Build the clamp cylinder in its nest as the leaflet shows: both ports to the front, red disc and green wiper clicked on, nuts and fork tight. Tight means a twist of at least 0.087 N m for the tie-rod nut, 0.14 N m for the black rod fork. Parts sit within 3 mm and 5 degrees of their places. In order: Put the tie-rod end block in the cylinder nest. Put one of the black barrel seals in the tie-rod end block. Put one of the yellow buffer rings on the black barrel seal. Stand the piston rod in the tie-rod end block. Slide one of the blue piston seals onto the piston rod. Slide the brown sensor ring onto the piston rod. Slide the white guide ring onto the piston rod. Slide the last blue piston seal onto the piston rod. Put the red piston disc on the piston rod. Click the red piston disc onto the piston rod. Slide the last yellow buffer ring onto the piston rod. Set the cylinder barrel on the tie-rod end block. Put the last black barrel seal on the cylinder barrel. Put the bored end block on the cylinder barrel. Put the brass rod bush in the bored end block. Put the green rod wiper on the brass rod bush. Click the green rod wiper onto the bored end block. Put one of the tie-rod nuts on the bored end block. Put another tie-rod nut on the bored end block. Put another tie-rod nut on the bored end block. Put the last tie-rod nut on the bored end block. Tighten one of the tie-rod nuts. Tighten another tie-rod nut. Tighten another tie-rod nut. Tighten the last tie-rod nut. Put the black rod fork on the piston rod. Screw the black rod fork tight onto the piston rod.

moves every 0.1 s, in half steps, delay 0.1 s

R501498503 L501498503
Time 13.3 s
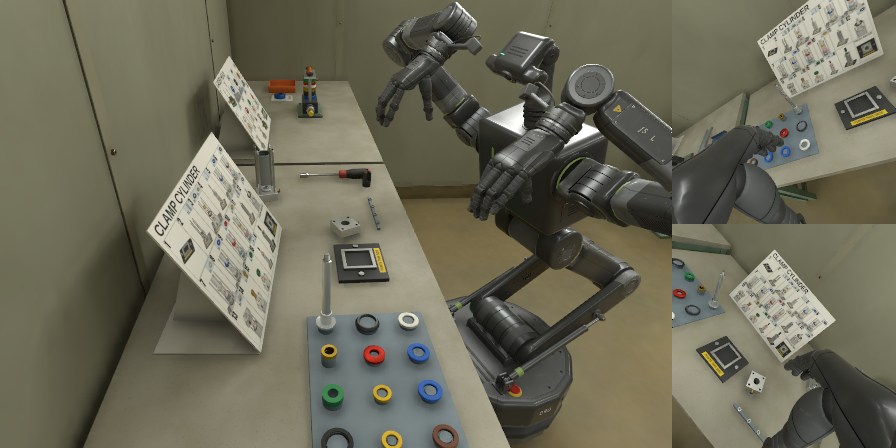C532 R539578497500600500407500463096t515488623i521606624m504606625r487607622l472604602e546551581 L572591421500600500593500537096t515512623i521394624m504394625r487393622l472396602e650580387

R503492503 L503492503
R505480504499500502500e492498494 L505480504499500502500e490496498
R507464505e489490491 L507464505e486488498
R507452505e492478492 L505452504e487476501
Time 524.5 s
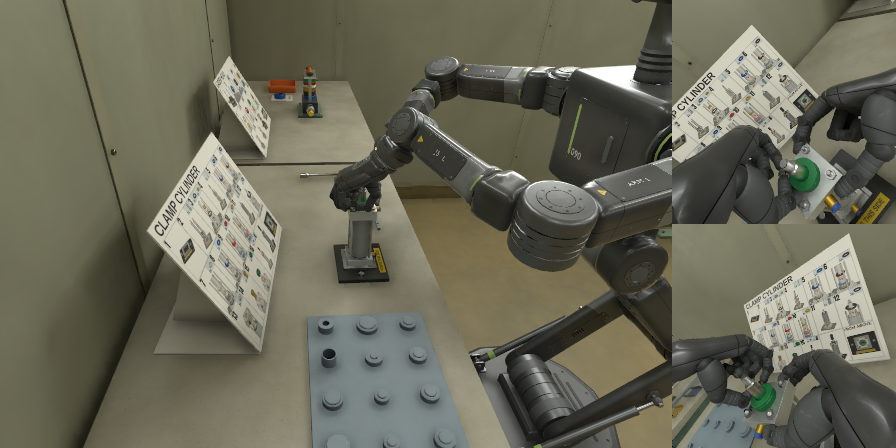C532 R512614460508534406400500491052t516512624i523579625m506579625r490543556l478542551e574571565 L507614448500600500598500478000t517463605i518442606m506457571r490460563l479461557e570574373

L501496498500574500500i501506497m500500497r500500497l500500498e508494475
L500496500500586500500t501494497i501505498m500500497r500500497l500500498
L500496500500590500500t501492496i501507497m500500497l500499498
L500498500500592500500t501491495i501508496m500500497r500499497l500499498
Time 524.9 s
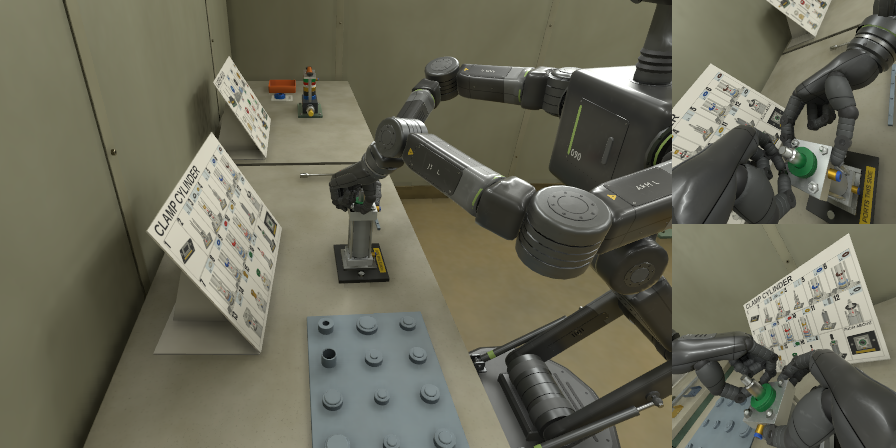C532 R512615459508534406400500492052t516512624i524579625m506579625r490543556l478542551e574571565 L507614448500600500574500433000t518462605i519442606m506457567r491460560l479461554e572573369

L501498503502592501500i501507496r500500498
L502498501502568501500t501496498i501503499m500500499r499500500
L504496502502534501500t500501500i501500500m500500502r500501502l500501501
L504496500499484502500t500501500i500499500
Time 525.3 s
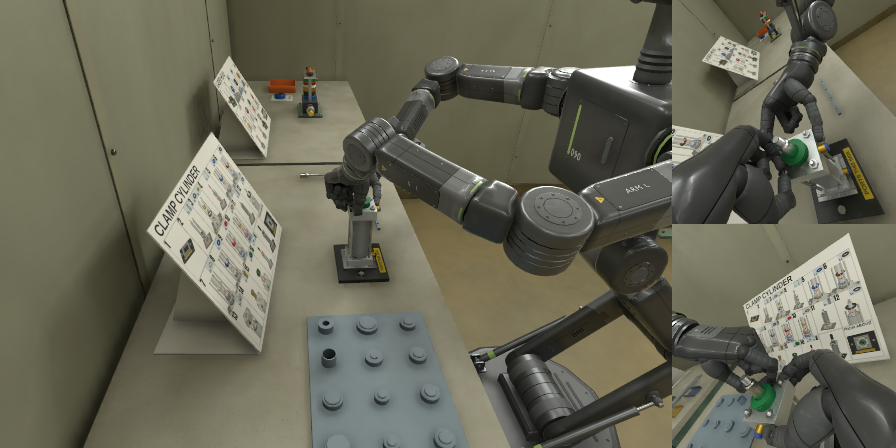C532 R511615459508534406400500492052t516512624i524579625m506579625r490543556l478542551e574571565 L507614448500600501530501405000t518462606i519442607m506457565r490460558l479460553e570576374

L505498498498440499500t500501500i500498500
L504498495500414500500
L504498495500406500500e506506485
L505498498500406500500e502540510
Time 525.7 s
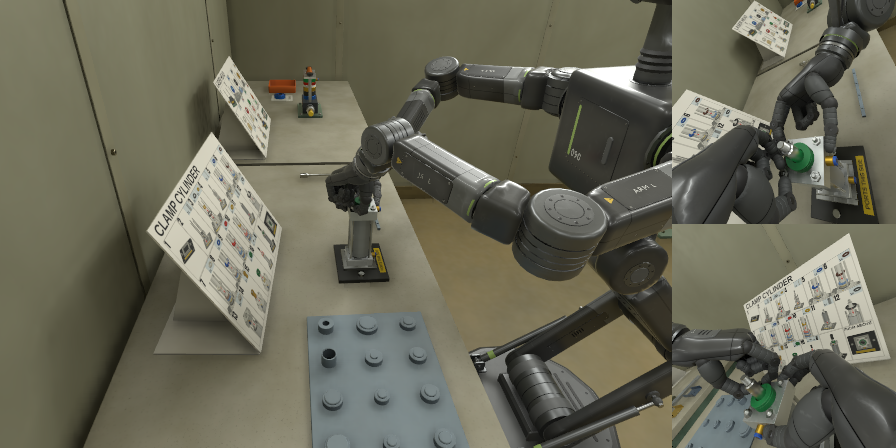C532 R512614459508534406400500491052t516512624i524579625m506579625r490543556l478542551e574571565 L507614448500600500565500424001t517464606i519440607m506457567r491460560l479461554e571575370

L504498500500410500500e497544527
L503498499499416502500t500501500i499500501m500500505r500500504l500500504
L502496496499442502500t500499500m500500507r499499506l500500506
Rt504537490 L503498497499472502500t501495498i500503499m500500505r499499504l500500504
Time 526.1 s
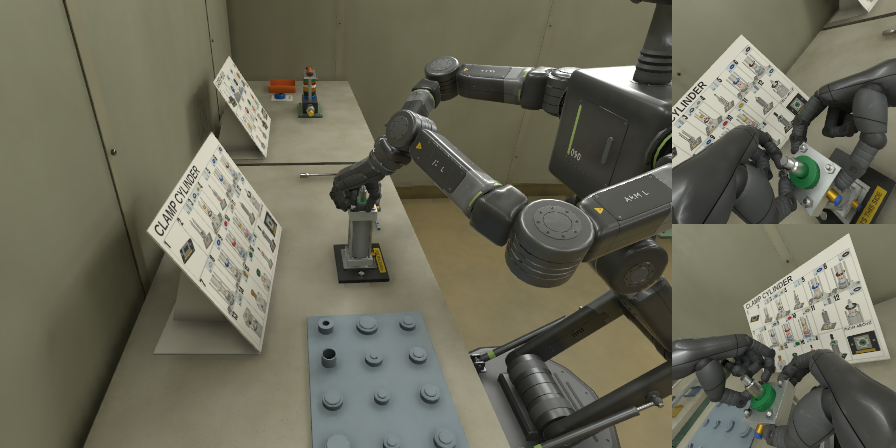C532 R512615459508534406400500491052t516512624i524579625m506579625r490543556l478542551e574571565 L507614448500600501597500474002t518465606i519439607m506457570r491461562l479461556e571581373

L502498496498512499500t501490495i501508496m500499499r499499499l500499499
L501500498498546499500t501488494i501510495m500500497r500500497l501499497
L501498498500574500500t501490495i501508496m500500497r500500497e509494473
L501498498500590500500t501490495m500500497r500500497l501499498
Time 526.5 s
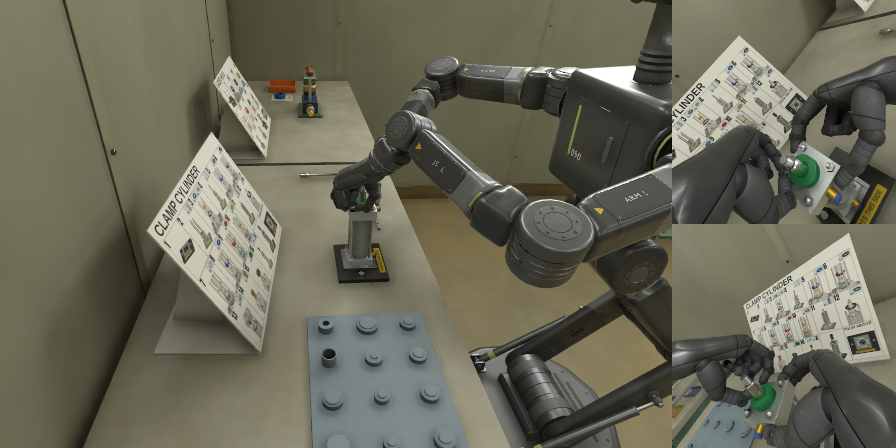C532 R512615459508534406400500492052t516512624i524579625m506579625r490543556l478542551e574571565 L507614448500600500592500461000t518462605i519442606m506457571r490460562l479460556e571581373

L499496497500598500500m500500497l500499498
L500496500502600501500m500500497r500499497l500500498
L501496503502596501500t501492496i501506497l500500498
L502496501502566501500t500497499i500503499m500500501r501500500l501500500
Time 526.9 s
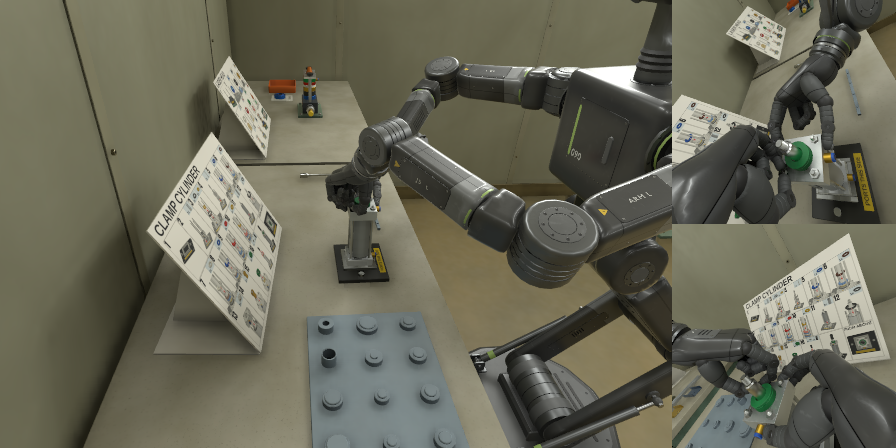C532 R512615459508534406400500492052t516512624i524579625m506579625r490543556l478542551e574571565 L507614448500600500548500412000t518462605i519442606m507457567r490459559l478459554e572580372

L502496501502528501500t500501500i500499500r500501502l500500501
L503498499500474500500t500501500
L503498497498432499500t500501500i500499500l500500501
L506500496500406500500i500499500e514528478
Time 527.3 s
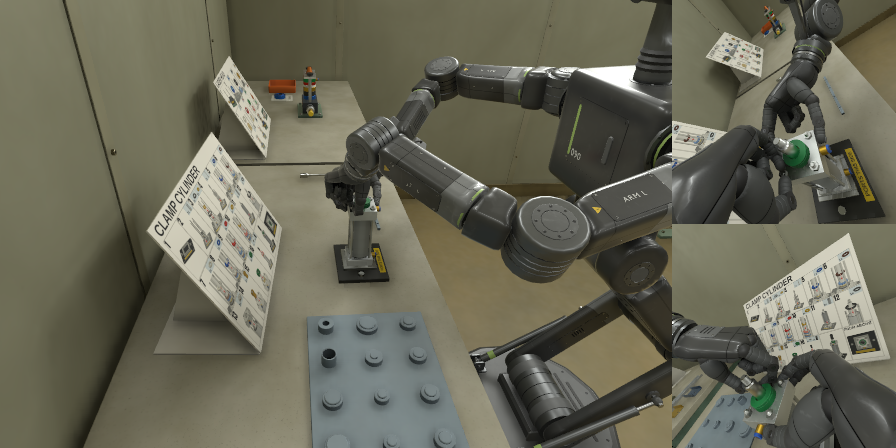C532 R512615459508534406400500491052t516512624i524579625m506579625r490543556l478542551e574571565 L507614448500600500542500409000t518464606i518441607m507457568r490460560l478460554e570581375

L505498498502396501500e511554505
L505498498502396501500t500499499
L503496497500406500500
L503496497500428500500t500497499i500502500m500500505r500500505l501501505
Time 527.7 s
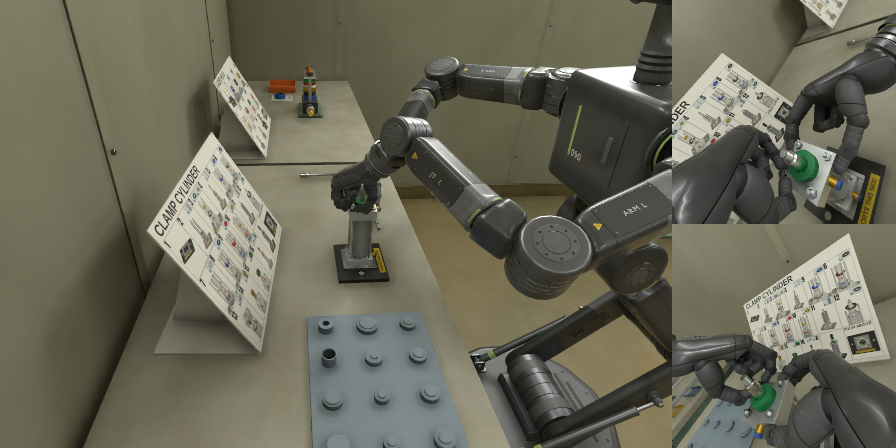C532 R512615459508534406400500492052t516512624i524579625m506579625r490543556l478542551e574571565 L507614448500600500590500457001t517464606i518440607m507457568r490460561l478459555e573587374

L503498499500460500500t501493497i501506498m500500503r500499503l501501503
L503498499497494501500t501489495i501509496m500499499r500499499l500500499
L501498498497532501500t502490494m500500497r500500497l500500498
L501498498498564499500t502490495i502508496m500500497r500500497l501500498
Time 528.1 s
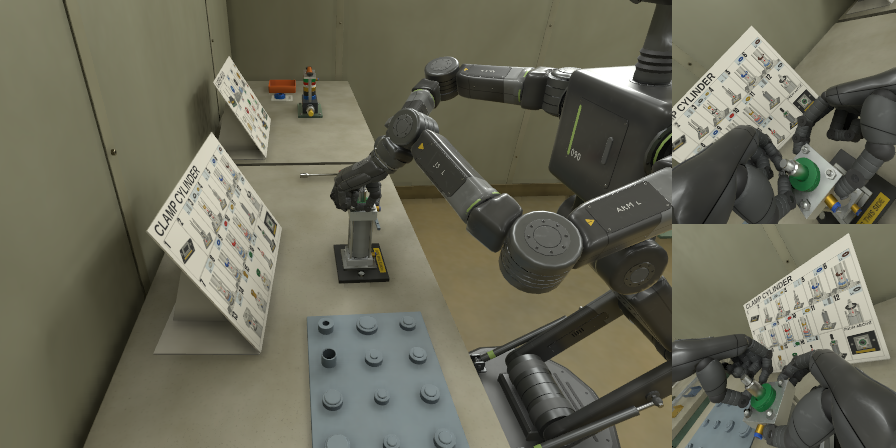C532 R512615459508534406400500492052t516512624i524579625m506579625r490543556l478542551e574571565 L507614448500600500597500476000t517462605i519442606m507456570r490459562l479460556e571588377

L501498498501588498500m500500497r500500497l501499498
L500498500500600500500m500500497l501499498e503490488
L500498500502602501500t501491495m500500497r500499497l500500498
L502498501502604501500m500500498l500500498
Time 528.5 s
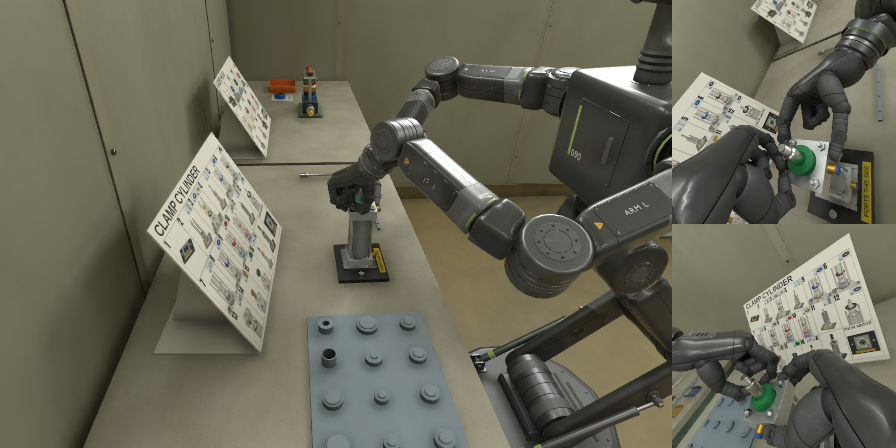C532 R512615459508534406400500492052t516512624i524579625m506579625r490543556l478542551e574571565 L507614448500600499566499425000t518462605i520442606m507456566r490459559l479459554e572587373

L502498501502578501500t500496498i500504498m500500499r500500499l500500499
L502496501502538501500t500501500i499500500m500500502r500500501l500500501
Rt503537491 L504498500500482500500i500499500m500500502
L505498498498432499500t500501500i500498500e515524476
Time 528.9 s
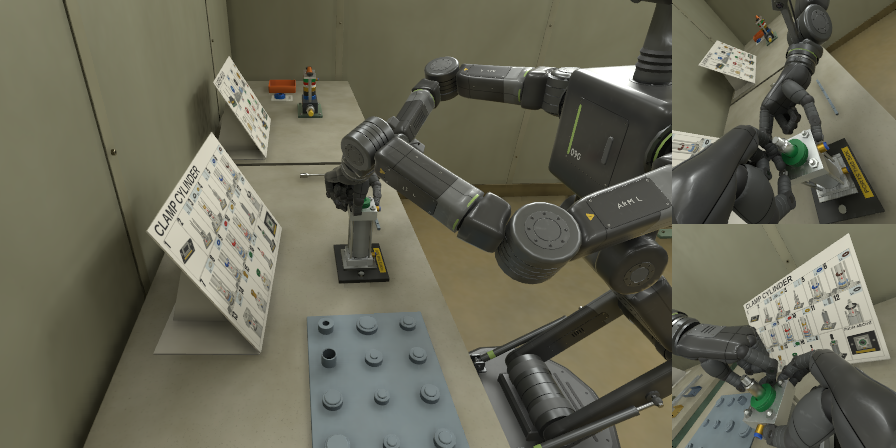C532 R512615459508534406400500491052t516512624i524579625m506579625r490543556l478542551e574571565 L507614448500600500529500404000t517463606i519442607m507456566r490459558l479460553e570585378

L506500496500402500500t501501500e519552491
L504498495499388502500e516554509
L503496497499392502500i500499500
L502496496499404502500t500500499
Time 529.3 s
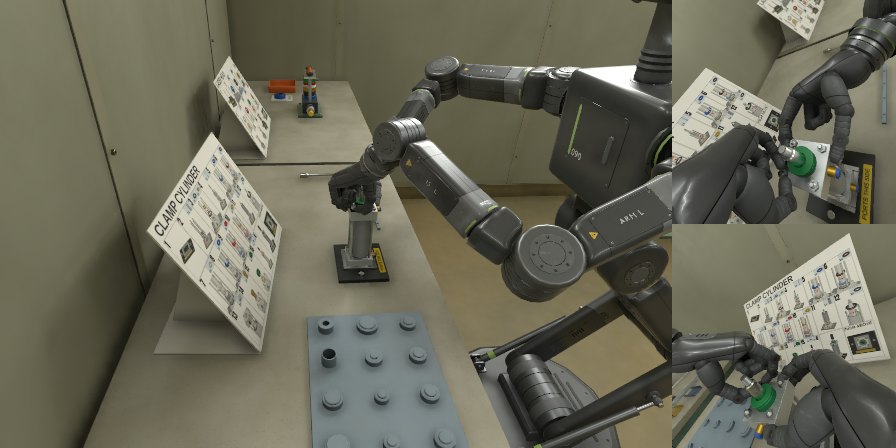C532 R512614459508534406400500491052t515512624i524579625m506579625r490543556l478542551e574571565 L507614448501600500582499443002t518465606i519440606m507456567r490459559l478460554e573592376

L501498498501430503500t500499499
L501498498499464502500i500501500
Lt500499500
L503496497500498500500
